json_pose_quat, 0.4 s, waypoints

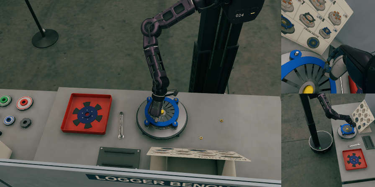R 393 -484 981, 0 1 -100, 87 -50 -1, 4, tips 15 27 90, 16 48 91, 5 38 52, -8 35 47, -18 35 43. Base. Camera 1072 -592 2170, -58 3 -81, 16 98 -7
{"arm": {"position": [0.393, -0.484, 0.981], "rotation": [0.004, -0.865, -0.502, 0.000], "gripper": 0.004, "thumb": [0.015, 0.027, 0.090], "index": [0.016, 0.048, 0.091], "middle": [0.005, 0.038, 0.052], "ring": [-0.008, 0.035, 0.047], "little": [-0.018, 0.035, 0.043]}, "base": [0.000, 0.000, 0.000]}

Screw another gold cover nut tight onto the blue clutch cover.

{"arm": {"position": [0.384, -0.544, 0.967], "rotation": [0.003, -0.865, -0.501, 0.001], "gripper": 0.000, "thumb": [0.016, 0.031, 0.088], "index": [0.016, 0.044, 0.089], "ring": [-0.009, 0.035, 0.048]}}
